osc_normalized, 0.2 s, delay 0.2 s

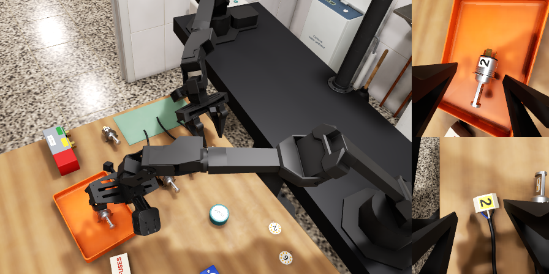R 361 92 56, -7 54 -84, 96 25 8, 52. L 669 178 62, 46 -24 -86, -89 -15 -43, 52. Camera 688 593 752, -34 -55 -76, -89 44 8

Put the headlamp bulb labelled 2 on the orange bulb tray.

[-0.050, -0.079, 0.143, -0.001, -0.002, -0.005, -0.58, -0.083, 0.039, 0.148, -0.002, -0.004, 0.000, -0.56]
